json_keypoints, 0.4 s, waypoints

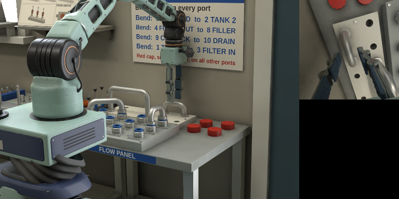R 669 28 102, -1 0 -100, -100 0 1, 44. Base. Camera -889 -911 527, 81 54 -24, 55 -83 -2
{"arm": {"points": [669.4, 27.6, 221.9, 700.7, 27.9, 101.7, 636.5, 28.2, 102.1]}, "base": [0.0, 0.0, 0.000]}

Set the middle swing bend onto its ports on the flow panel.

{"arm": {"points": [668.9, 28.0, 197.0, 700.4, 28.4, 76.9, 636.1, 28.6, 77.2]}}
